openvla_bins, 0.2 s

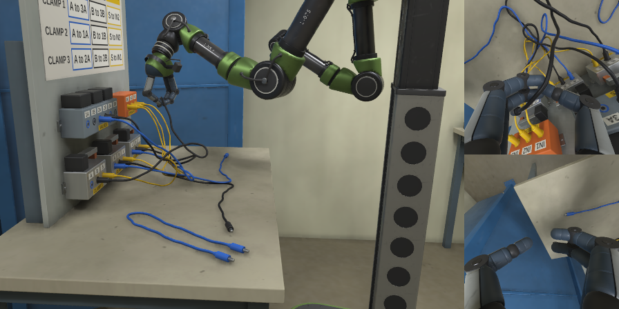R 124 -224 1633, -34 89 31, -27 22 -94, 26, tips 0 -22 130, 12 21 130, -12 21 131. L -210 -144 1220, 1 97 22, -68 17 -72, 0, tips 0 3 130, 12 -3 131, -12 -3 131. Base. Camera 405, 1 -97 -25

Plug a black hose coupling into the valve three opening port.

128 128 128 128 128 128 51 128 128 128 128 128 128 128 128 128 128 128 128 128 128 128 0 128 128 128 128 128 128 128 128 128 128 128 128
